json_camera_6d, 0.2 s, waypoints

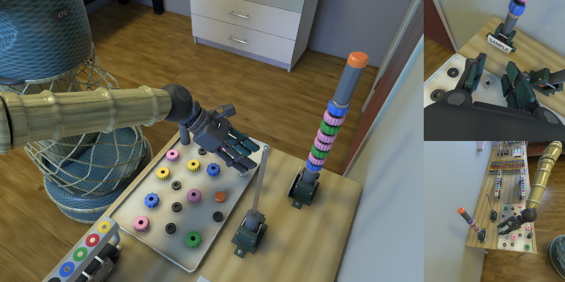R 88 40 740, 76 55 35, -23 73 -64, 43. Camera 663, -2 -66 -75
{"arm": {"position": [0.088, 0.040, 0.740], "rotation": [0.610, -0.405, -0.682, -0.230, 0.733, -0.640], "gripper": 0.043}}

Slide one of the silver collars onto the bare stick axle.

{"arm": {"position": [0.089, 0.066, 0.770], "rotation": [0.607, -0.398, -0.687, -0.237, 0.735, -0.635], "gripper": 0.043}}
